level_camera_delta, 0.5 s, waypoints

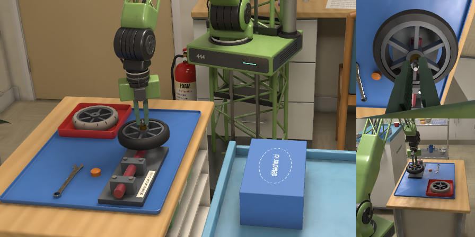R -147 750 1507, 0 100 0, 99 0 11, 12. Base. Camera 1600, -3 44 90, 100 6 0

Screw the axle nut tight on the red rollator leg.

R500500500500534500497
